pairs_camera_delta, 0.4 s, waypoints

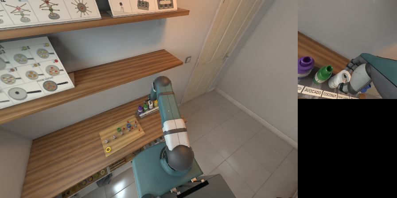R 12 30 1128, 0 65 76, -15 -75 64, 38, tips 14 19 124, 21 72 126, 4 72 125. Base. Camera 1059, 0 -65 -76

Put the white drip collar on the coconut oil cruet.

position x=+10 y=-19 z=+22 rotation rx=+0.4 ry=+0.6 rz=+0.6 grip=-15 thumb thumb_x=+1 thumb_y=+14 thumb_z=-2 index index_x=+0 index_y=-8 index_z=-2 middle middle_x=+0 middle_y=-5 middle_z=-1 | base forward=+0 left=+0 turn_left=+0.0
